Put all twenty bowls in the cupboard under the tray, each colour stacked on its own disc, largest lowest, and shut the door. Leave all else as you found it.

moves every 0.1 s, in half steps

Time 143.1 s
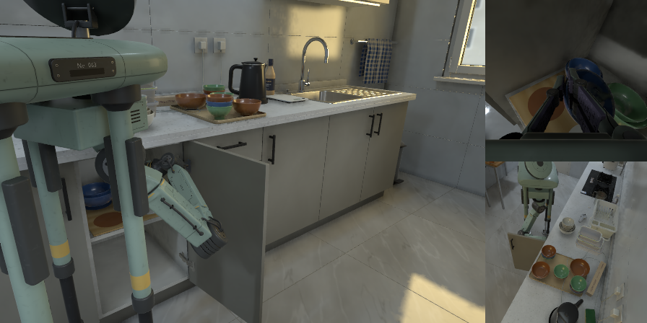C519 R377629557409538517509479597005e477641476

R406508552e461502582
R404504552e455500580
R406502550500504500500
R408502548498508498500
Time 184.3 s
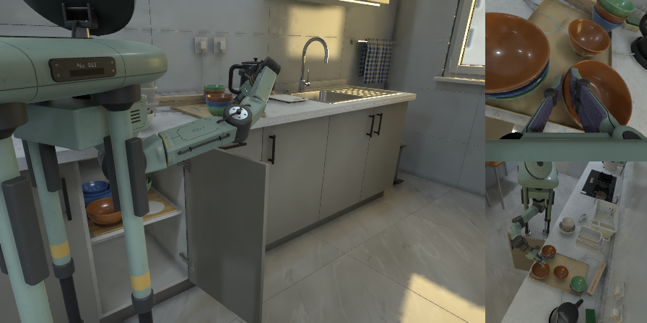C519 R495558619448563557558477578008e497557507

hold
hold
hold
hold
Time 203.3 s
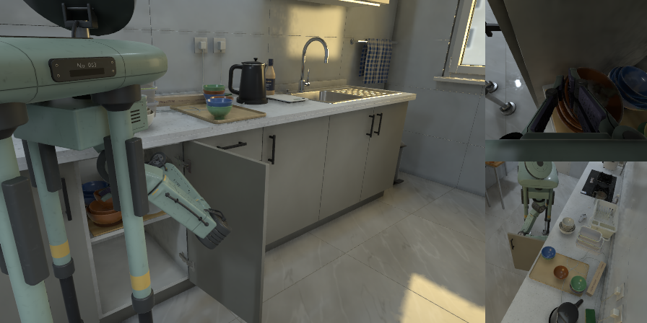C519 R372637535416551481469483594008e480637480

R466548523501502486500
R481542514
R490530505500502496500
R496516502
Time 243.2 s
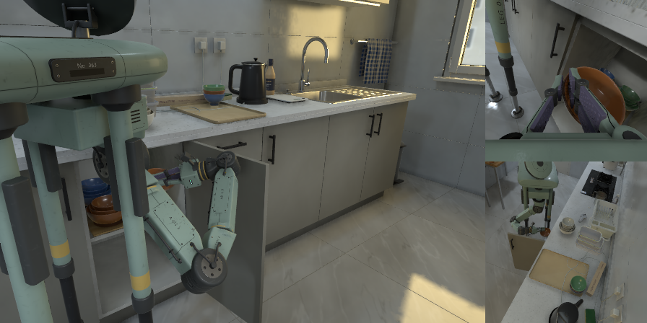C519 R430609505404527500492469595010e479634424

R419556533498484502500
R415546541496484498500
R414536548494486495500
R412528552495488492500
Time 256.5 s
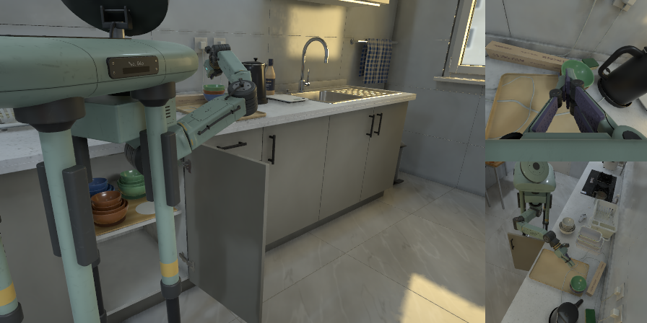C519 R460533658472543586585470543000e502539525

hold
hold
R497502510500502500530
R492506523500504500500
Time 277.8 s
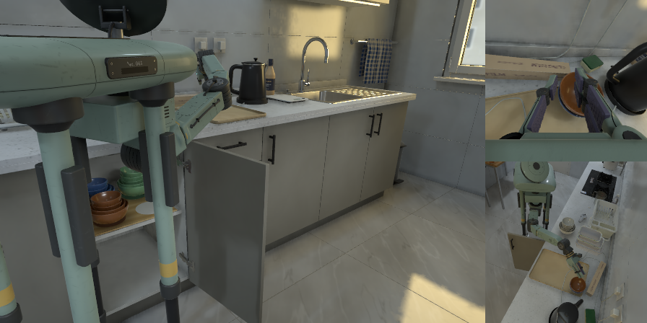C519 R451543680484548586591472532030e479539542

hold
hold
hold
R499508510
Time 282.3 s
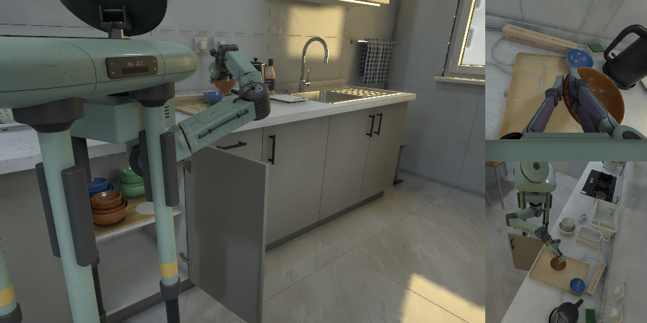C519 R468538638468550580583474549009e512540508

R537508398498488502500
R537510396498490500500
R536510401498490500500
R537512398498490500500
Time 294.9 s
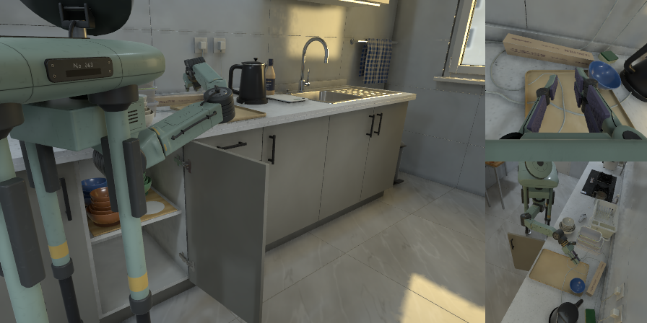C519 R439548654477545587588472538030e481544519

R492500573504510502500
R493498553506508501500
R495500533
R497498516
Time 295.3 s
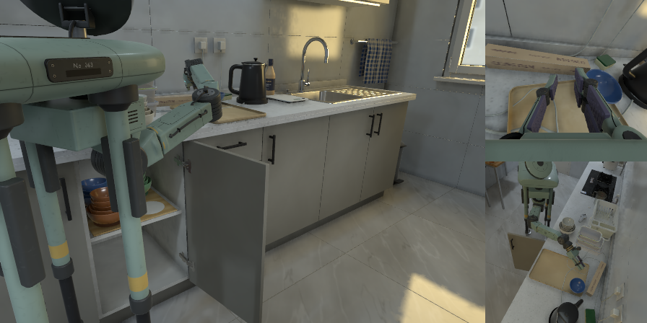C519 R438548666481542589590472533030e472546527

hold
hold
hold
hold
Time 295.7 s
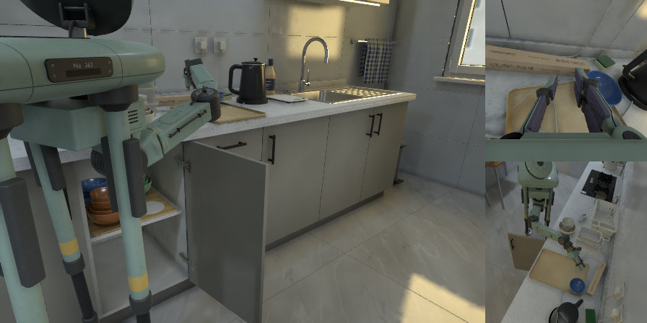C519 R438548667481542589590472532030e471546528

B504498500
B516492500
B529486501
B538482501
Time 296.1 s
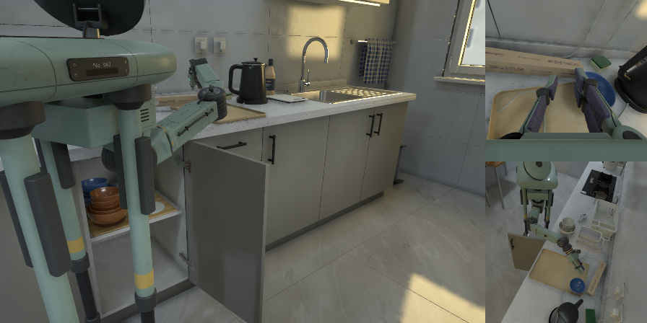C519 R443547671481542589590472532030e476546532

B537482501
B527487501
B512494501
hold
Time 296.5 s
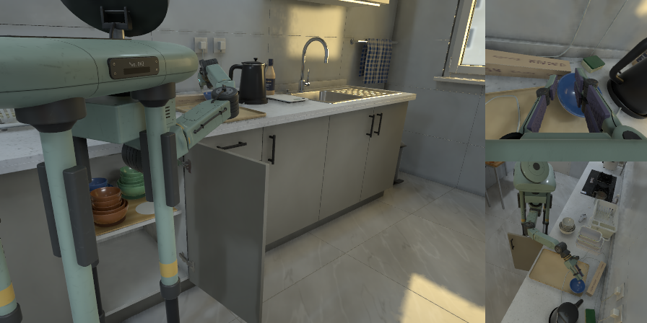C519 R452548680481542589590472533030e486546541

hold
hold
hold
hold
hold
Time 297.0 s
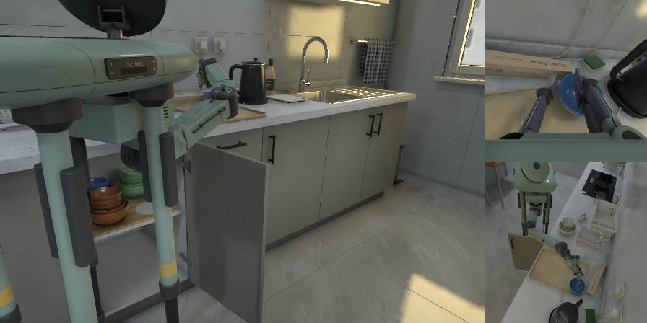C519 R452548679481542589590472533030e485546540

R499508508
R496518518
R494530525
R494534523500502500500
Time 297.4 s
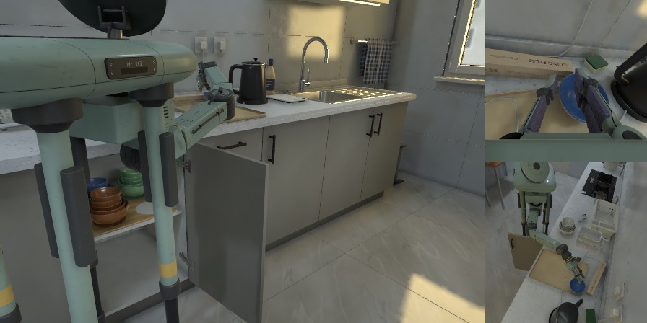C519 R451551683481542589590472533030e483548543

R496534518
R497532514
R499530510
R499526506
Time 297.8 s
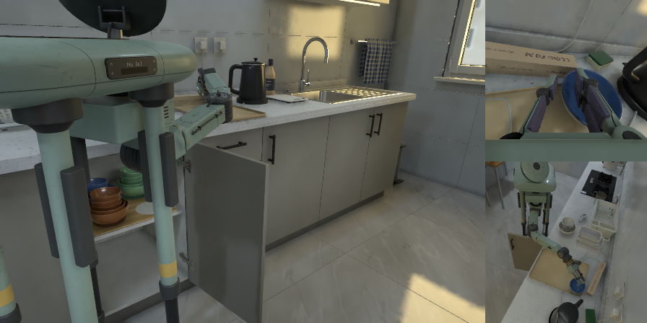C519 R450558686481542589591472532030e481552545

R498514502
hold
hold
R502500500500500500470
hold
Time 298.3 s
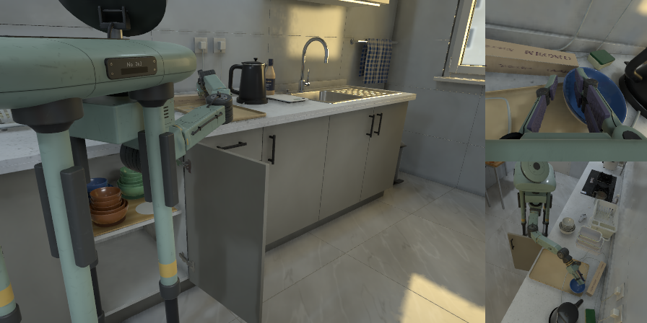C519 R450560686481542589591472532029e481553545

hold
hold
hold
hold
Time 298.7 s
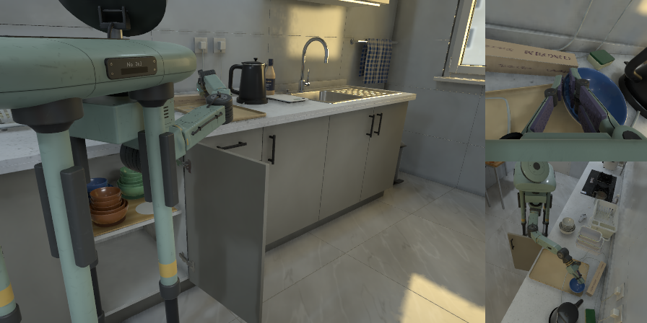C519 R450560686481542589591472532010e481553545

hold
hold
hold
R500496500
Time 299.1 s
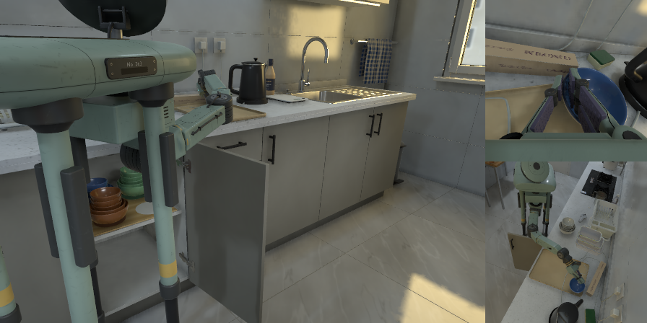C519 R450560686481542589591472532010e481553545

R500490500
R500478500
R498470500
R498478500
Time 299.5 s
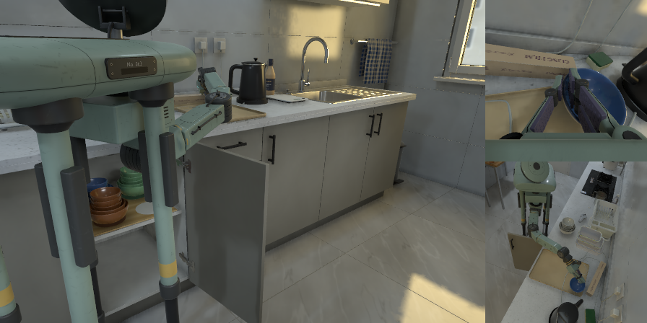C519 R450556686481542589591473532009e480551546

R500492500
hold
hold
R501484494
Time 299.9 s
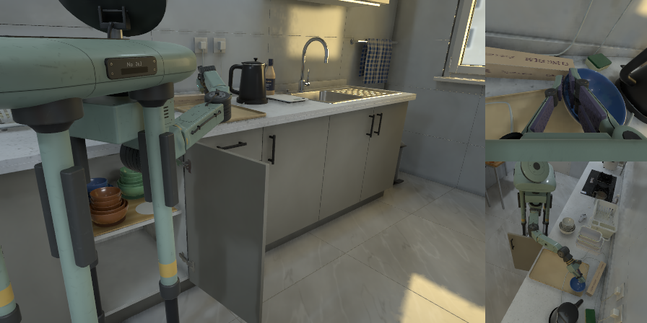C519 R450555686481542589591472532009e479551546

R505472486
R511466467500496500500
R520472448500492500500
R528476425500490500500
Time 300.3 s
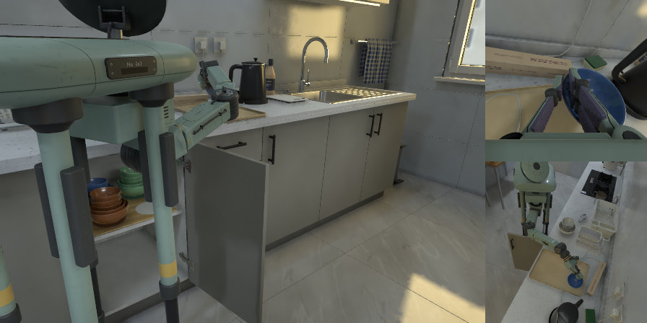C519 R453549678478541588590472535009e486548541

R532480409500488500500
R536484403500488498500
R538490400498488498500
R535492399498488500500
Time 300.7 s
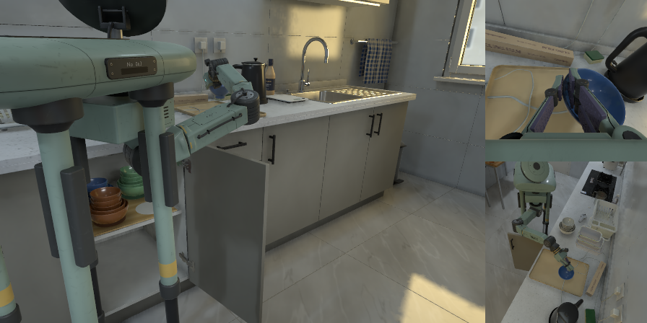C519 R460546659473542587587471541009e504547524

R535496399498488500500
R535498399500488500500
R537498398500488500500
R537498396498488500500
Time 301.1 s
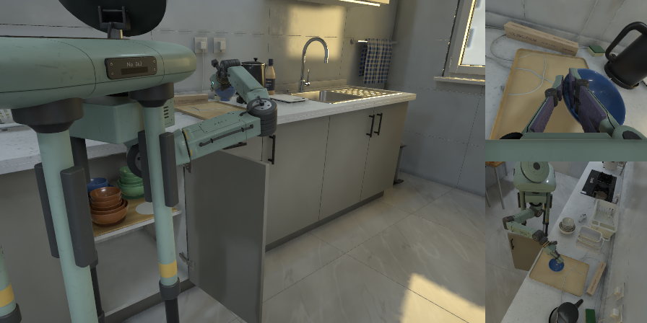C519 R469546635466542584583472548009e517551505

R535500399498488500500
R535500397500488500500
R536500401500490500500
R535502399500490500500
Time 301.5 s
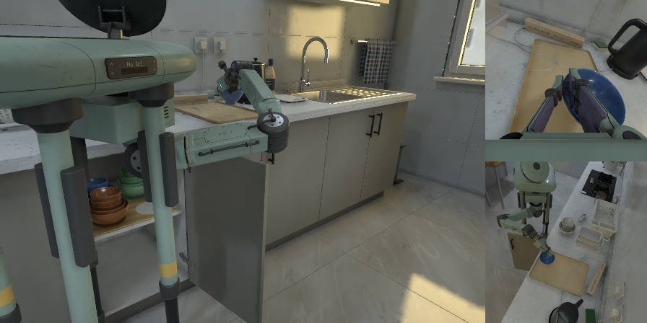C519 R476546613460542581580472554009e524558487

R537502396500490500500
R537502398498488500500
R535502399498488500500
R535504397500490500500
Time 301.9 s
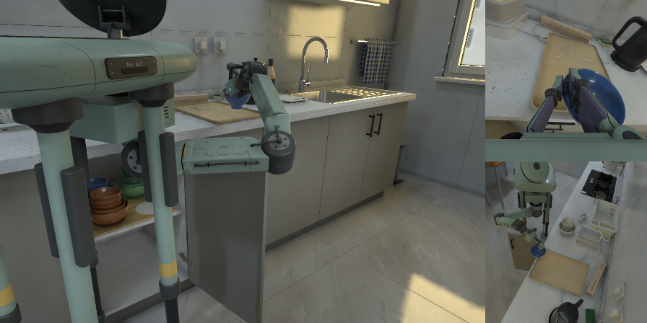C519 R484547591454542578576472559009e527567469

R535502399500490500500
R535502397500490500500
R534502401500490498500
R534504407500490500500
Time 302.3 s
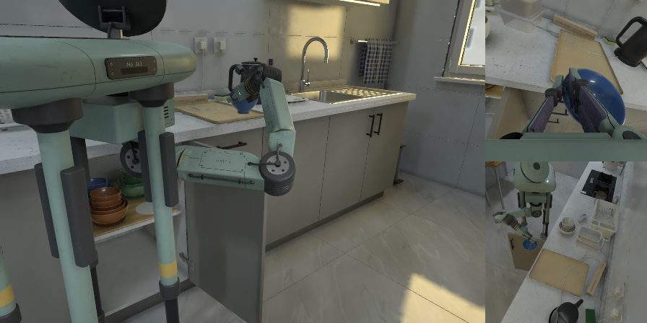C519 R492547569450542576572472564009e525577453

R530502411500490500500
R524502428498492500500
R521500438498494500500
R516500454500496500500
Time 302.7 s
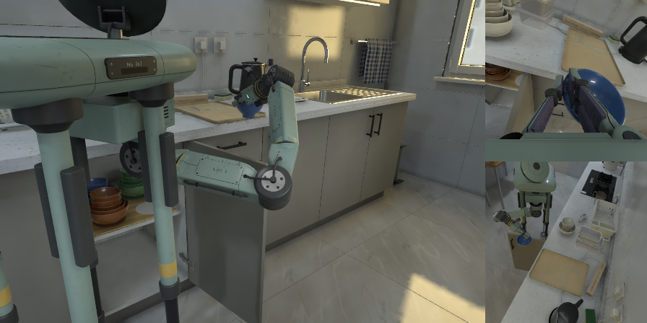C519 R497548554446542573569472567009e522583444

R511500469
R505500484500498500500
hold
hold
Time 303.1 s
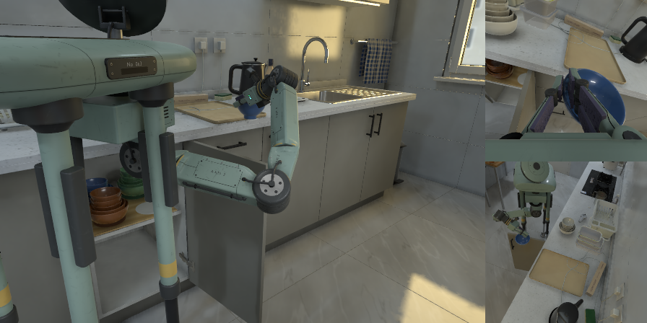C519 R498548551445542572568473568009e522585442

hold
B497502500
B488506500
R500498498 B476511500
R498496496502500498500 B464517501
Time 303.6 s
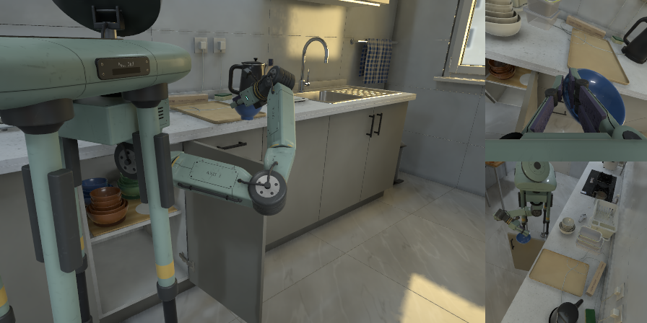C519 R495548549445542572568473568009e517585438

R500498498 B455521501
B449524501
B445526501
B444527501
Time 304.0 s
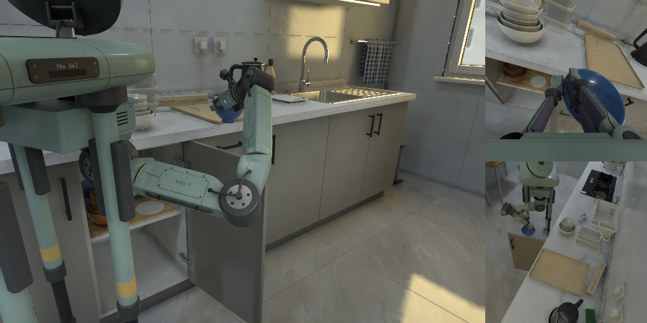C519 R476548532445542572568472568009e499585423

B448526501
B453523501
B461519500
B471513500
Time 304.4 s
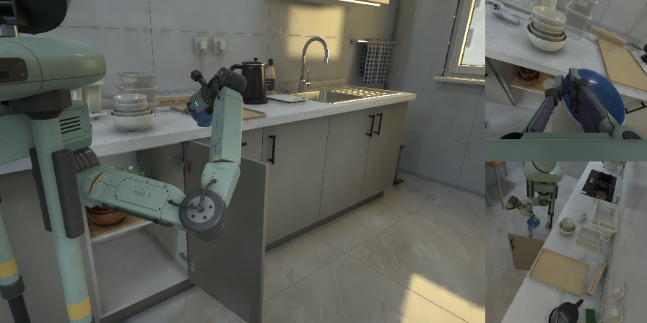C519 R459548518445542572568472568009e482585408

B484507500
hold
hold
R498520500500498500500 B500500500
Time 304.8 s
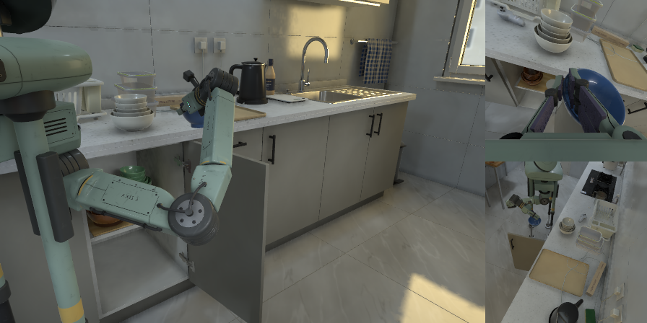C519 R454548514445542572568472568009e478585405

R492540497500496500500
R483560491500488500500
R473574490500480500500
R461588487500472502500
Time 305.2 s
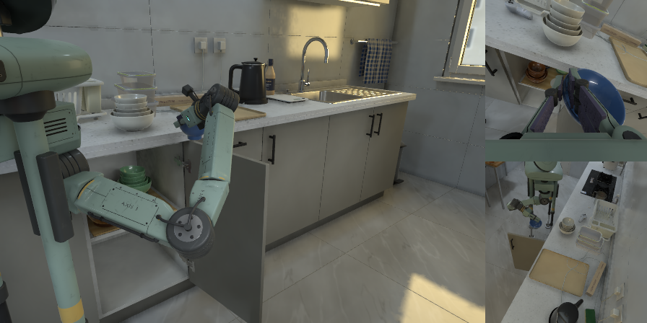C519 R451560513439542567562472573009e476595405

R450594484500466502500
R446596485500464502500
R443596487500462502500e478562520
R441594491498462502500
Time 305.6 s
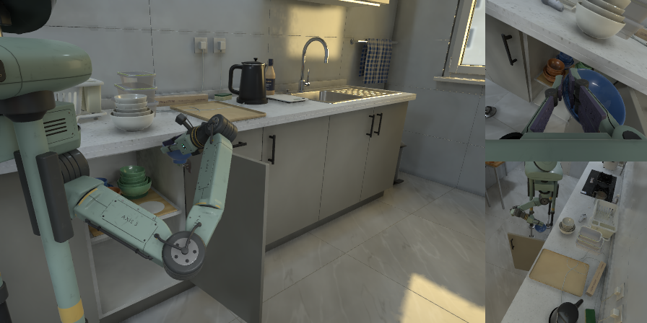C519 R439581509422539549541473587009e470612409

R440590497500462502500
R432584506502464504500
R425580515505466506500
R422570523506468505500
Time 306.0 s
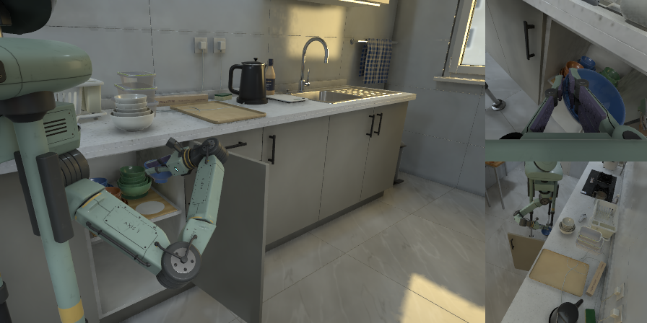C519 R426598510412536529520473594009e465624417

R416562531509470507500
R415552539511476507500
R411546544513478507500
R410540546513480509500e477524560
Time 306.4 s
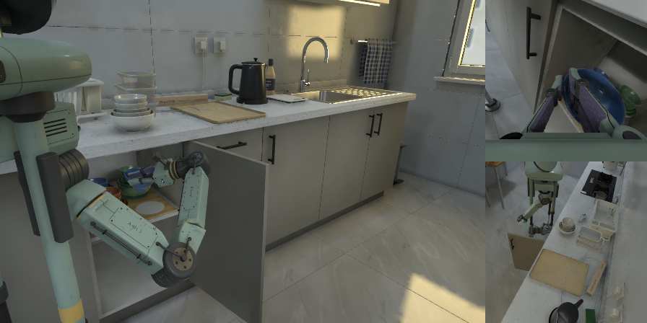C519 R405612518405529510499466594009e459632430

R410534548511482509500
R410530554511484507500
R409526558509484507500
R413520558507488507500
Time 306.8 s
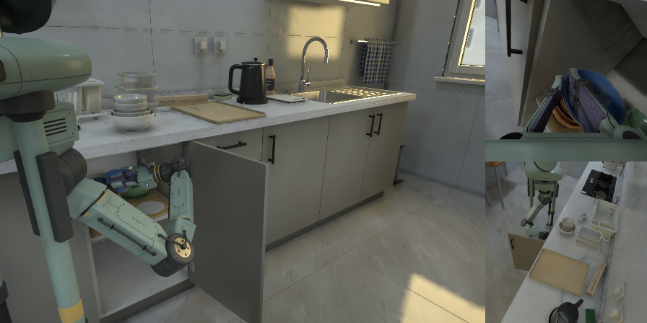C519 R386619529403522497488459591009e455635446

R409516562505490506500
R415508566502492502500
R416504570500492500500
R416502574498494498500
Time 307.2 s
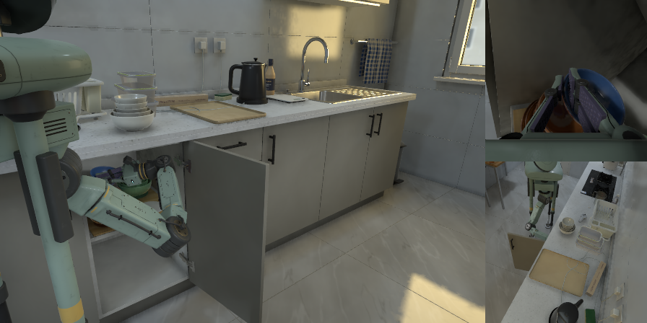C519 R366622543403520488481458589009e449632466

R418502573496498496500
R424506573495500490500
R430512572493500485500
R440522567492500481500
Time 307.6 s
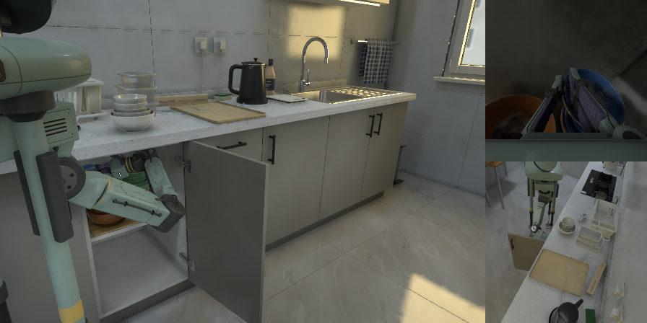C519 R349625559405526484475464590009e441623486

R453534556492502477500
R470544543492502479500
R482546530494502480500
R492538519497502486500
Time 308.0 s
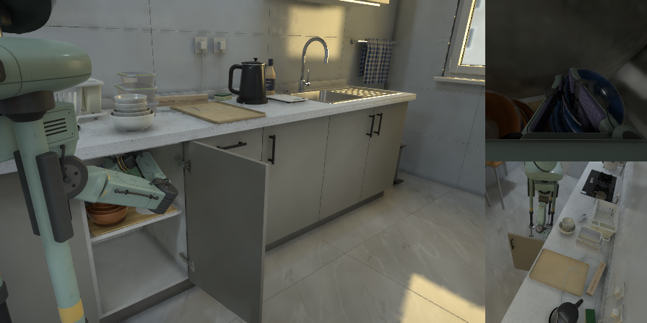C519 R340634568410540481469474592009e434616498

R497528510
R500516504
hold
R502504500500500498500
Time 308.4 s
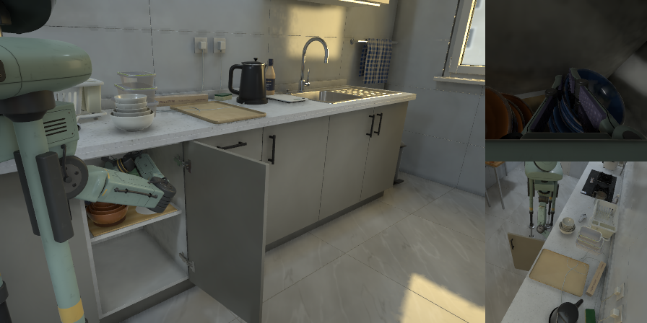C519 R340638569411542482469474592009e433616498

hold
hold
R500500500500500500500
hold
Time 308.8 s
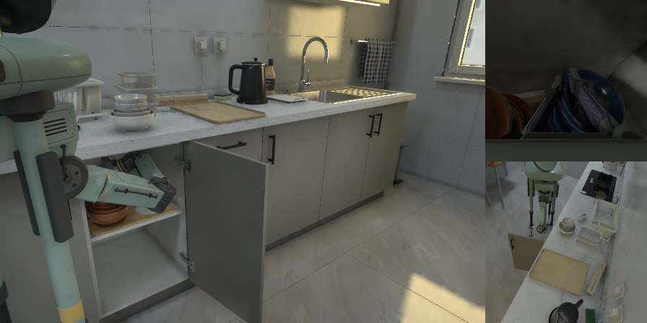C519 R340638569411542482469474592009e433616498

hold
hold
R500500500500500500500
hold
hold
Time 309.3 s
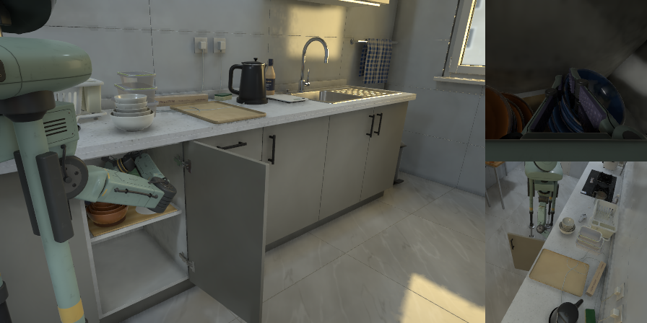C519 R340638569411542483470474592009e433616498

hold
R500500500500500500515
hold
hold
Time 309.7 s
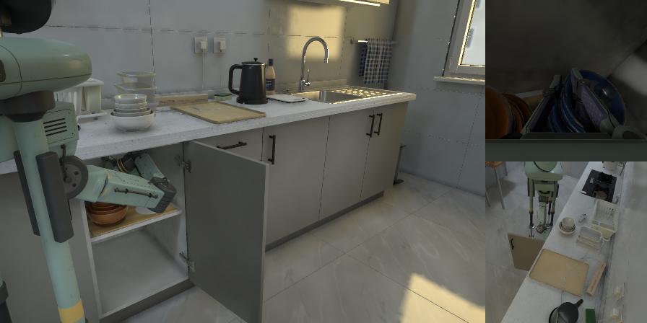C519 R340638569411542483470474592019e433616498

hold
hold
R500490498496498502500
R500476496495498506500
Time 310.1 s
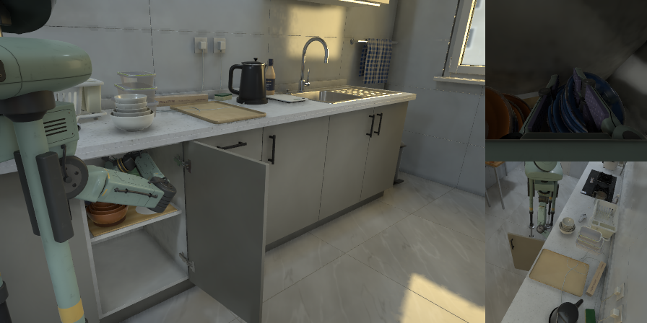C519 R340636569411541481469475592025e433616499

R505466492495500508500
R517460486495500510500
R532464477497504510500
R547474464497508508500
